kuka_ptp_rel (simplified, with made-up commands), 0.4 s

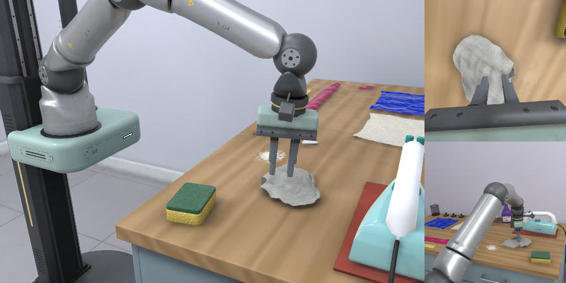R joints 14 51 19 68 -18 67 -103, 675 -45 44, -6 -2 -100, -94 -34 7, 24. Torso joints 432. Camera 898 -727 379, -45 82 -36, 88 48 -2

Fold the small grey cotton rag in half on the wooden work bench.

PTP_REL {A1 0.00, A2 1.85, A3 -0.41, A4 0.97, A5 -0.52, A6 -2.65, A7 0.03}
